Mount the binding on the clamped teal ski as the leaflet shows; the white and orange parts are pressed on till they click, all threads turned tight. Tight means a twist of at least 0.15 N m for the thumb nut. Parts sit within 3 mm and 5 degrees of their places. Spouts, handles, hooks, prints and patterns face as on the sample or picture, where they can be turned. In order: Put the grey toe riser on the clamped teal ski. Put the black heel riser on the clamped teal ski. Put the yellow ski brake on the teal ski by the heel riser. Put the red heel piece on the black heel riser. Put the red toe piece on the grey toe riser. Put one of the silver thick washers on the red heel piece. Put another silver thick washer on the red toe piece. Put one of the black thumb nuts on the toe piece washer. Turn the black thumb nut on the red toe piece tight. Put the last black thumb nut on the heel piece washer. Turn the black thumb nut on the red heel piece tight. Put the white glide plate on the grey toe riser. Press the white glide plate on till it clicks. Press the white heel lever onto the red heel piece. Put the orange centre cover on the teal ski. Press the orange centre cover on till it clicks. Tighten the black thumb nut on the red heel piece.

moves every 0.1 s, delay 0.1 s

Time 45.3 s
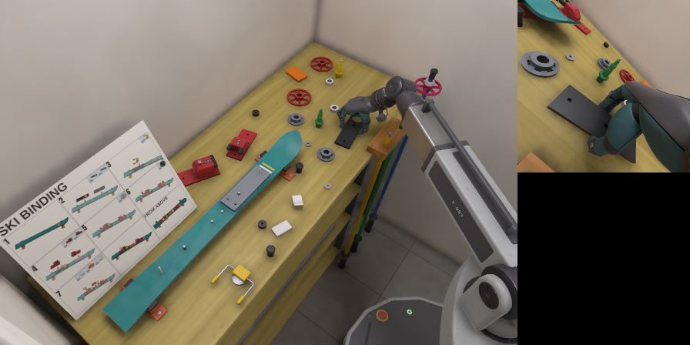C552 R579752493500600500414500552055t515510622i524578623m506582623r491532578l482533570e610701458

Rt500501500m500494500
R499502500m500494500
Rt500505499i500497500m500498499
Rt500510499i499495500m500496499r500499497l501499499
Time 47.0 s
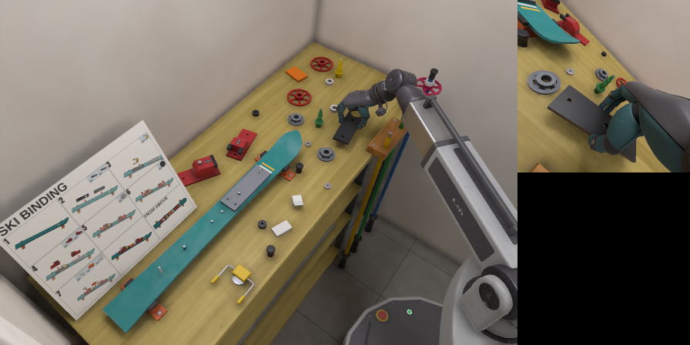C552 R574739488500600500414500552049t515512623i524577623m507577623r492529566l483531557e604690451

R465478468500501500500r500500497
R463483466
R462486465499501500500
R461488465
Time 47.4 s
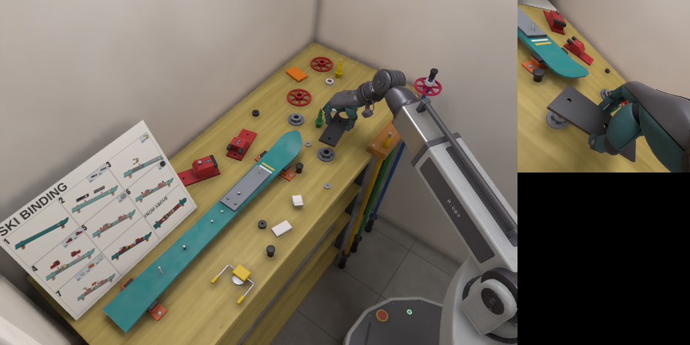C552 R558730474500600501415500553049t515512623i524576623m507577623r492529564l483531556e592683438

R460491464500501501500
R460493464500502501500
R461494464
R460495464
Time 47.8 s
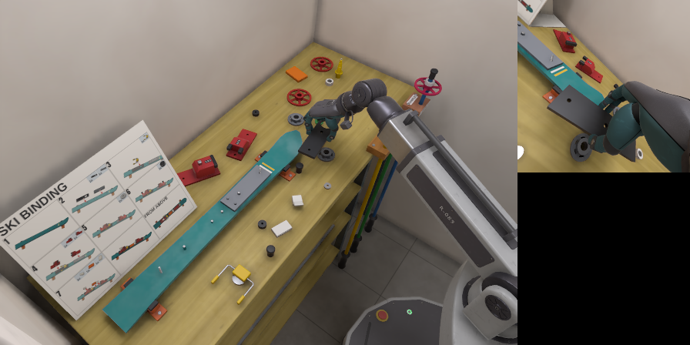C552 R543726460500600500416500555049t515512623i524576623m507577623r492529564l483531556e581681427

R460496464499501500500
R461496464
R461497464500501500500
R460498464500501501500t502515498
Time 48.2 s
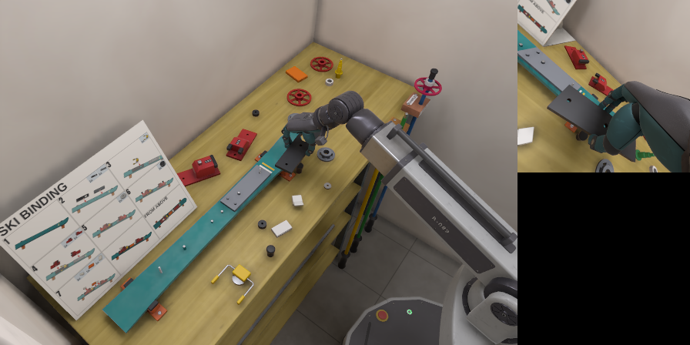C552 R524724442501600500417500556049t515512623i524576623m507577623r492529564l483531556e564679410

R460499464500501501500
R460499464500501500500
R460500464499501500500
R461500464499501501500
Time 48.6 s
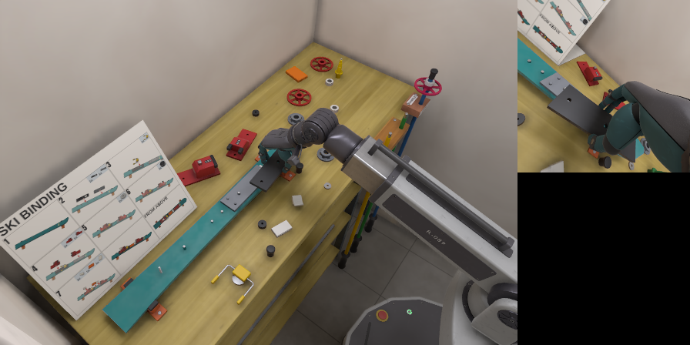C552 R507723426501600501418500558050t516512623i524577623m507577623r492529564l483531556e549678397

R461501464500501501500
R461501464500501500500
R461502464499501500500
R460503465499501500500
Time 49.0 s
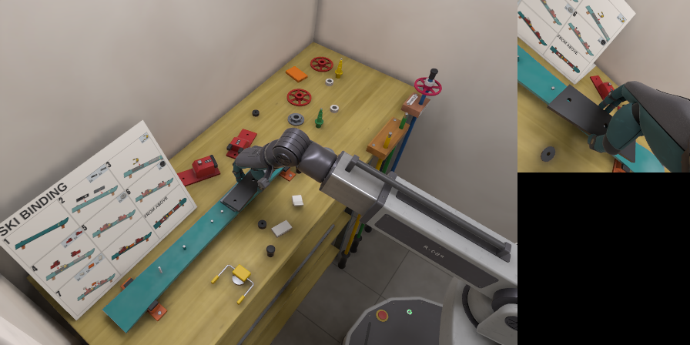C552 R492724413500600501419500559050t516512623i524577623m507577623r492529564l483531556e538678387

R460503465500501501500
R461504464500501501500
R461504464500502500500
R461505465
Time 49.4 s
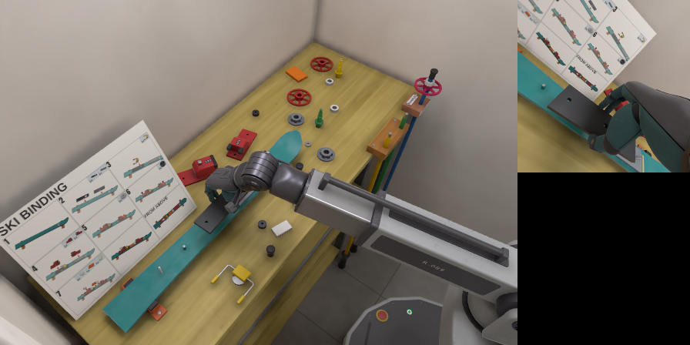C552 R474725397500600500420500561050t516512623i524577623m507577623r492529564l483531556e522679374

R461507465
R463509466499501501500
R467510471
R473510476
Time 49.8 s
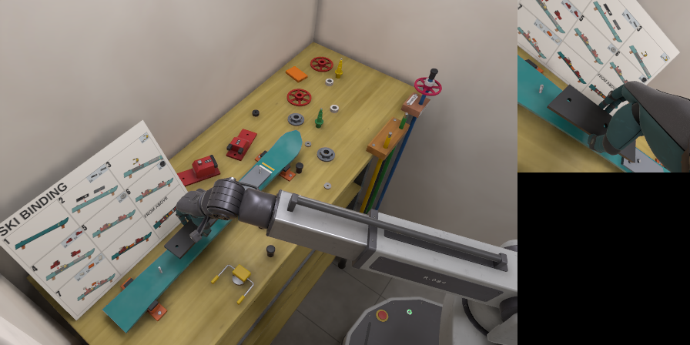C552 R455729379500600500422500562050t516512623i524577623m507577623r492529564l483531556e502682359

R482509484
R489506490500501500500t500515497m499493499
R495503497
hold
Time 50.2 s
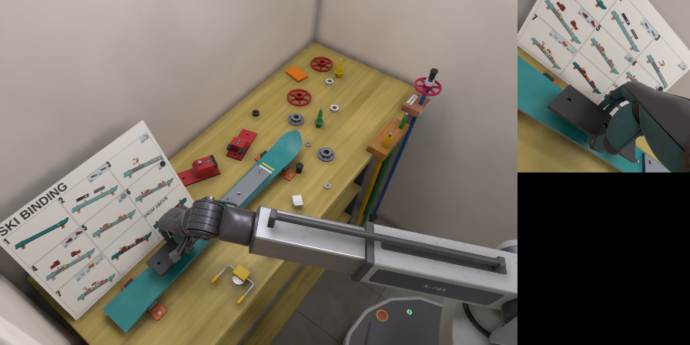C552 R448732373500600500423500563049t516513623i524577623m506577623r492529564l483531556e496685354

hold
hold
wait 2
R501499502
hold
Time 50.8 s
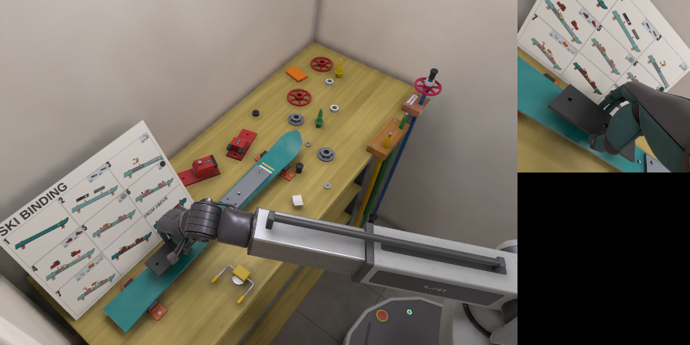C552 R448732373500600500423500563049t515513622i524577623m506578623r492529564l483531556e497685354

hold
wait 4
R501503500501500499500
R501507499502501499500
R500507499
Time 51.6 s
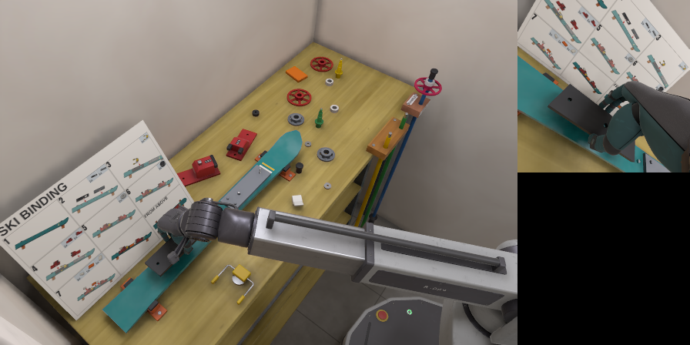C552 R448733373501600501423500563049t515513622i524577623m506578623r492529564l483531556e497685354

R500506500
hold
hold
hold
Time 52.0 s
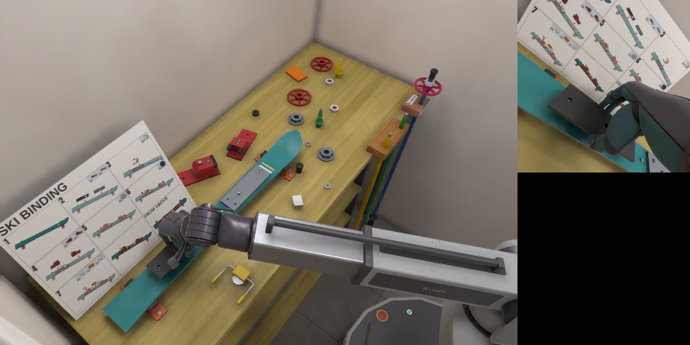C552 R449735372501600502423500564049t515513622i524577623m506578623r492529564l483531556e496687353

hold
R500500501
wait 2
R500500501500501499500
R500502501
R499504501499501499500
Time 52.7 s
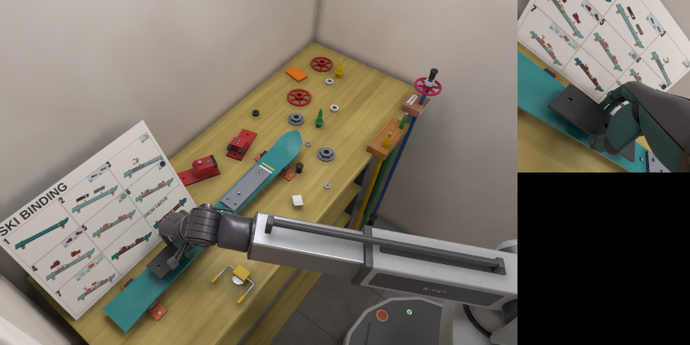C552 R449735372502600502424500565049t515513622i524577623m506578623r492529564l483531556e496687353

R499505501
R500504501
R500504501
R500504501
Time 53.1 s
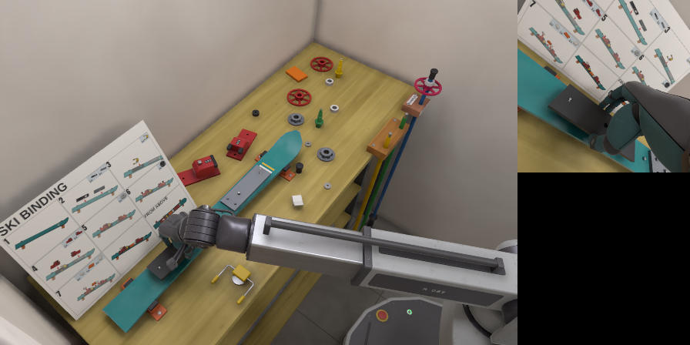C552 R448738372503600501424501565049t515513622i524577623m506578623r492529564l483531556e495689353

R500504501
R500505501
R500505501
R500505501
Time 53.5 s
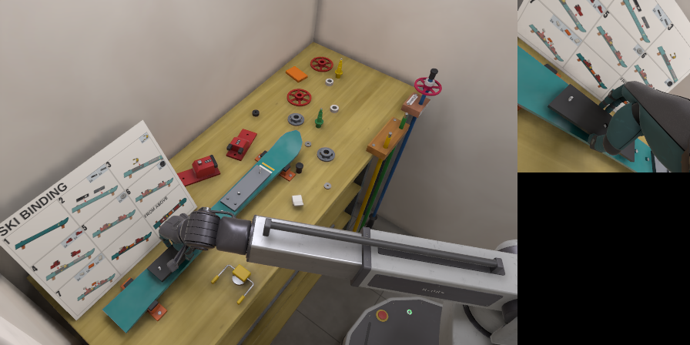C552 R448740372503600501424501565049t515513622i524577623m506578623r492529564l483531556e495691353

R500505501
R500504501
R500504501
R500504501
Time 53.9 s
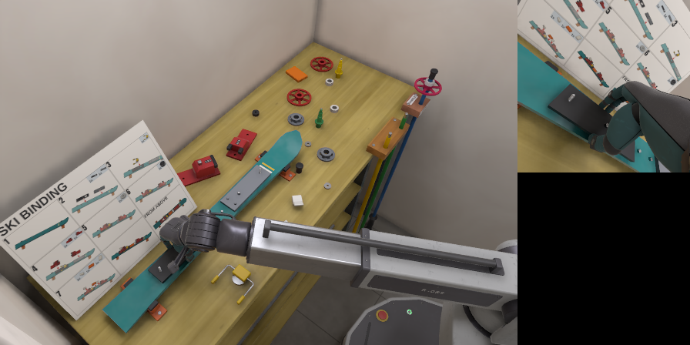C552 R448742372503600501424501565049t515513622i524577623m506578623r492529564l483531556e495692353

R500500501
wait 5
Rt500511498i499493500m500493499
R500501501t500504500i499497500m500497500r500500499
Rt500499500i500501500m500501500r499500500
R500500501r499500500
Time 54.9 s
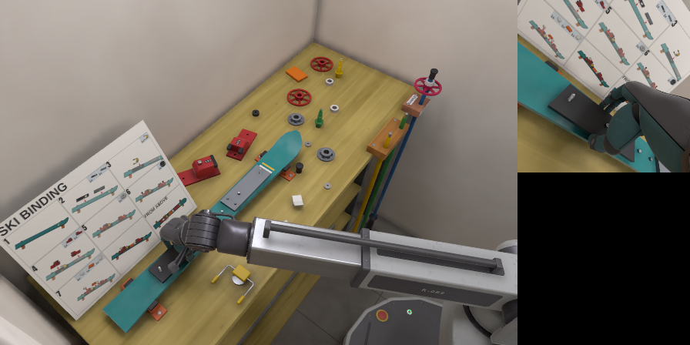C552 R448742372502600501424501565051t515512623i524578623m506578623r492529564l483531556e496693353

Rm500502500r500500499
R500499501t500499500i500501500r501500500
R500496501t500497500i500503500m500503500
R500494500t500494499i500508500m500507500r500500503l500500503
R503490500500503500500t500496499r499499505l500500504
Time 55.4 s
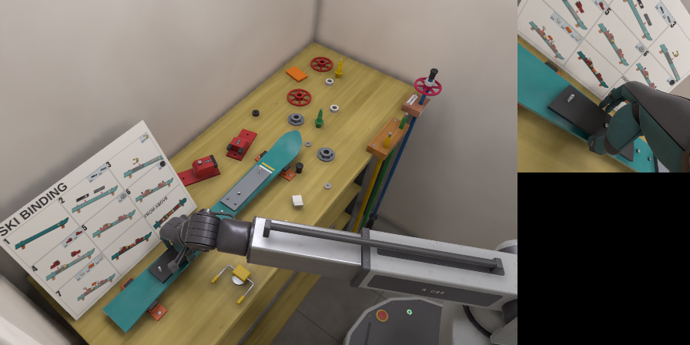C552 R448741373503600501424501565056t515510623i524581623m506581623r493528565l483531557e496692353

R506486499500506500500t500499500r499502508l499500509
R510485498500510502500t500502500r499501506l500500505
R513486498501514504500l500501508
R516489497501517505500i499500500r500501503
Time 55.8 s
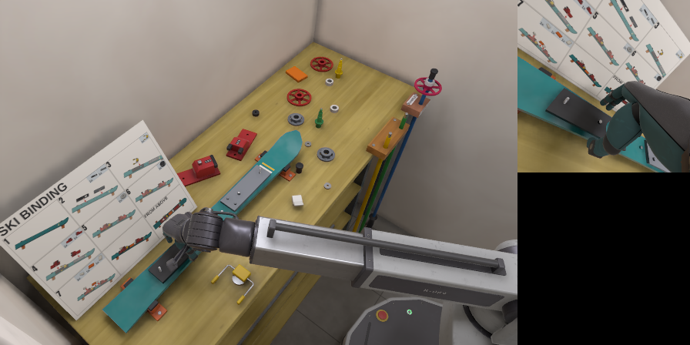C552 R452735371500600501432499573064t515508622i524587623m506587623r492529573l482531564e497688351

R517493496500518505500r500501503l500501506
R517497496499518506500r500501502l500501502
R517498496499518506500r500501502l500501502
R517499496499518505500
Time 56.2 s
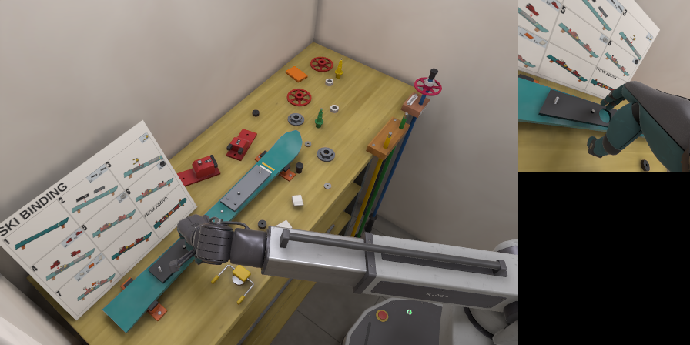C552 R459732369492600502454494589063t515508622i523587623m506587623r491531577l482532569e503686344

R517499496499517505500
R517500496498517505500l500500501
R517501496498518505500
R517501496497518504500
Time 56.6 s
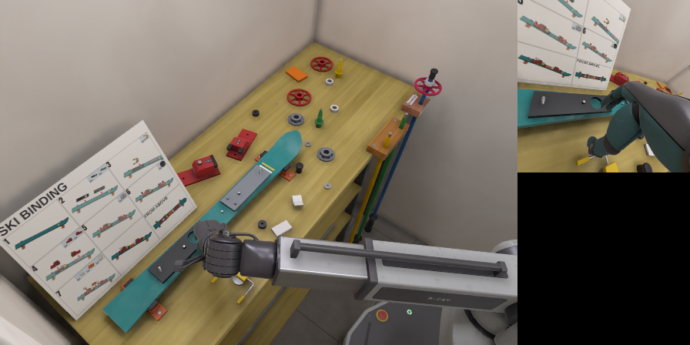C552 R466732367484599503480494598063t515508622i523587623m506587623r492531579l482532570e508687339

R517502496497518504500
R516502497497518503500
R516503496496517501500
R516503496496517499500
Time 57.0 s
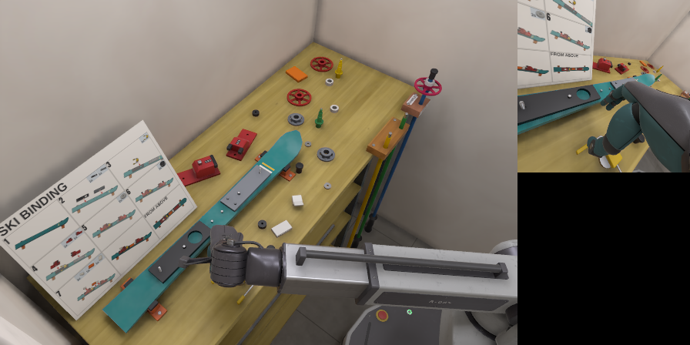C552 R474733365479598504511499599063t515508622i523587623m506587623r492531579l482532570e510688335

R516503496496518498500
R515504496496518496500
R515506496496518495500
R515508497496518494500
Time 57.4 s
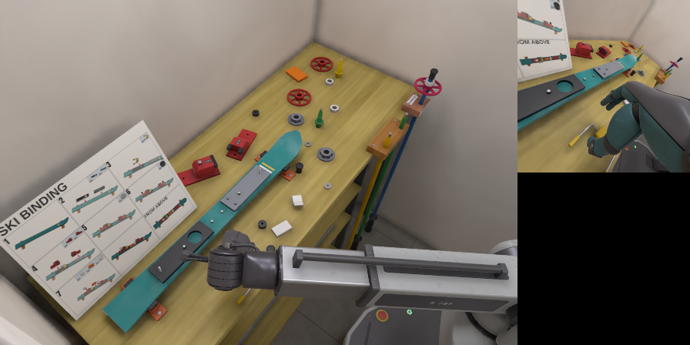C552 R481735362484599503537503593063t515508622i523587623m506587623r492531579l482532570e508687333

R515509497496517493500
R512510497496515492500
R510511498497512492500
R507510499498508494500
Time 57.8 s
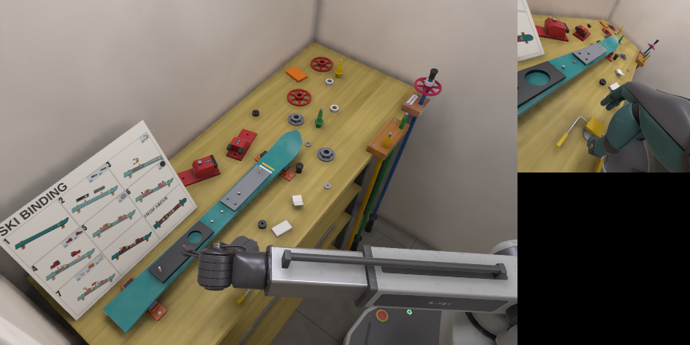C552 R488739361495600501558502582063t515508622i523587623m506587623r492531579l482532570e502690335

R504507500499504496500
R501504501
R500502501
R500500501499500500500
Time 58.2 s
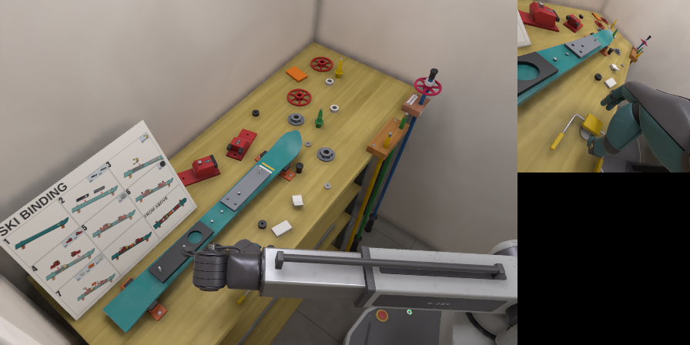C552 R489741360498600501561501579063t515508622i523587623m506587623r492531579l482532570e501692335

hold
hold
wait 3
R500503501t500503500i500496500m500496499
R500507501500501499500t500504500i500494500m500495499
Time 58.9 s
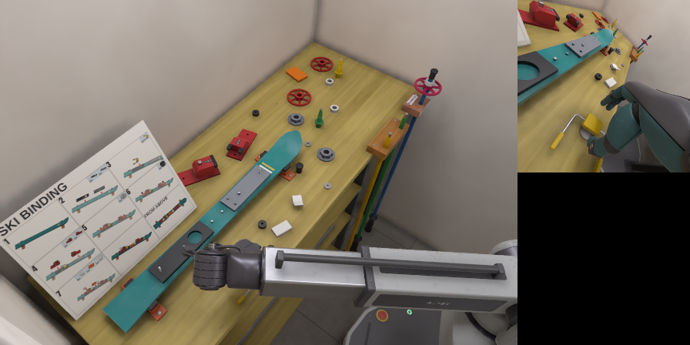C552 R489741360498600500561501579062t515509622i523586623m506586623r492531579l482532570e501693335

R499511501t500504500m500495500
R499513501500500499500t500503500i500495500m500495500
R500512501500500499500t500502500i500494500m500495500
R500510501t500502500m500495500
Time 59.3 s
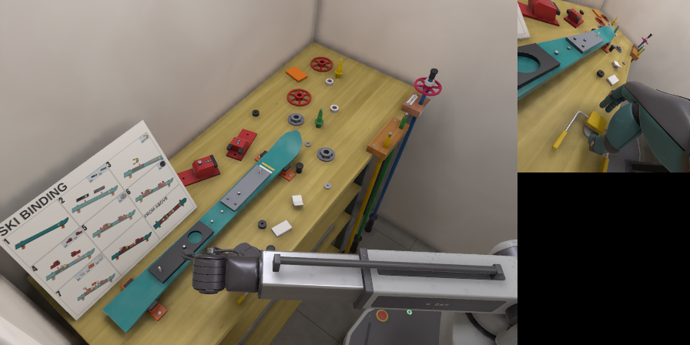C552 R489747360500600500562500579051t515513622i523579623m506579623r492531579l482532570e500697335

R499507501t500503500i500495500m500495500
Rt500504500i500495500m500495500
R500501501i500495500m500495500
Rt500503500i500495500m500495500
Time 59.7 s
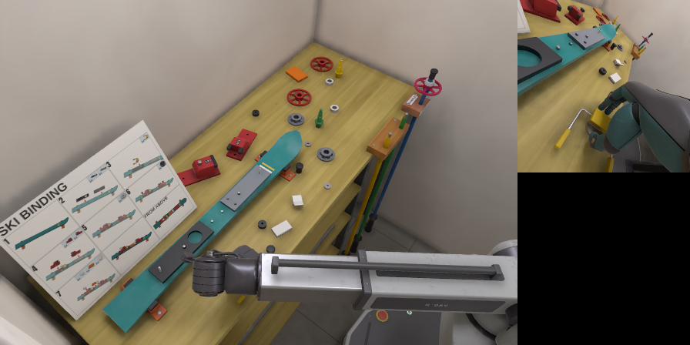C552 R489749360500600500562500579041t515517622i523572623m506573623r492531579l482532570e500699335

Rt500503500i500495500m500495500
Rt500504500i500495500m500495500
Rt500505500i500495500m500495500
Rt499505500i500495500m500495500
